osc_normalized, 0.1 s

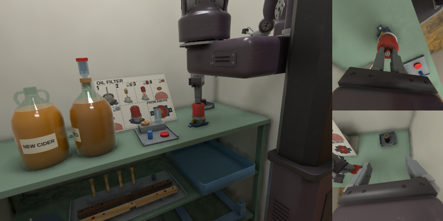R 398 -290 316, 67 7 -74, 11 -99 0, 90. L 418 -45 141, 0 0 -100, -68 73 0, 20. Base. Camera -354 499 361, 87 -40 -28, -43 -90 -6

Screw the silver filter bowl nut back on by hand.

[0.000, 0.000, 0.000, 0.000, 0.000, 0.000, -0.92, 0.000, 0.000, 0.000, 0.003, -0.005, 0.361, 0.56, 0.000, 0.000, 0.000]
